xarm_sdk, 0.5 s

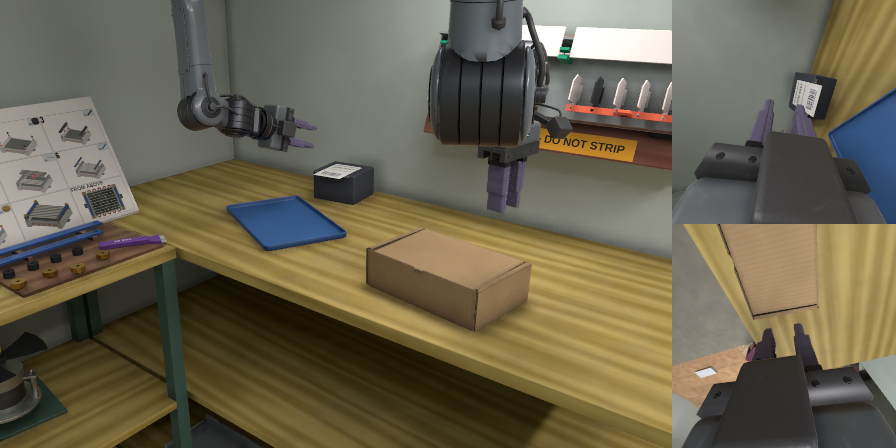R 282 -67 198, -1 0 -100, 97 23 -1, 29. L 245 525 191, 92 22 -33, -30 -17 -94, 30. Base. Camera -419 -751 512, 47 81 -35, 87 -50 0
right.set_servo_cartesian([282.3, -67.1, 197.8, -179.7, 0.0, 103.2])
right.set_gripper_position(265)
left.set_servo_cartesian([245.4, 525.4, 191.0, -109.3, -5.0, -74.8])
left.set_gripper_position(271)
base.move(0.0, 0.0, 0.0)

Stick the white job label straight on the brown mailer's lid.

right.set_servo_cartesian([282.1, -67.2, 149.9, -179.7, 0.0, 103.2])
left.set_servo_cartesian([245.3, 525.1, 142.8, -109.4, -5.0, -74.8])
